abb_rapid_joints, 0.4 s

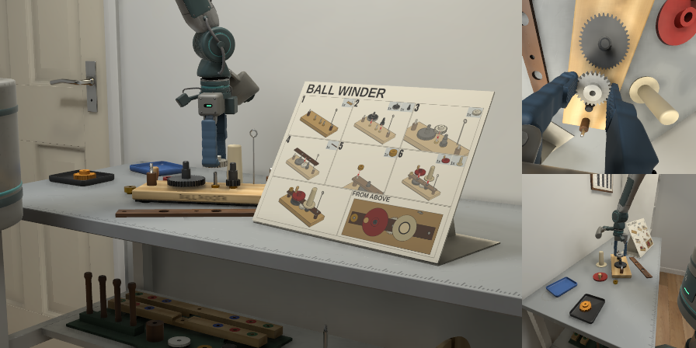R joints 31 55 97 5 25 35, 530 -289 91, 5 1 -100, 94 33 6, 49. Torso joints 327. Base. Camera -915 -1293 367, 84 52 -18, 52 -85 -1
MoveAbsJ [31.0,54.9,97.3,5.2,25.4,35.3], vmax, fine, tool0;
g_MoveTo 49.0;
Set_torso [327.1];
Set_base [0.0,0.0,0.0];

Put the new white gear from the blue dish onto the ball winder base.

MoveAbsJ [30.9,56.1,96.8,5.3,24.8,35.3], vmax, fine, tool0;
g_MoveTo 39.7;
Set_base [0.1,0.2,0.0];
